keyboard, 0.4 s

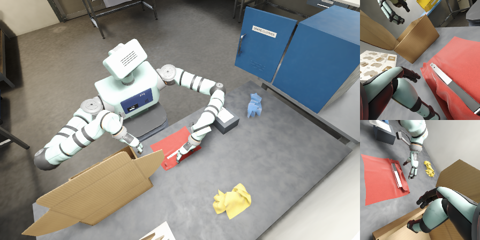R -270 742 414, -15 99 8, 86 17 -47, 40, tips 12 13 105, 18 65 106, 3 65 105. L -38 873 429, -2 100 -1, 80 2 60, 81, tips 12 9 104, 18 -87 105, 3 -87 105. Base. Camera 925, -6 79 61, 100 7 0

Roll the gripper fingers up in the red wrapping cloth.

L> d1 f19 s2 x1
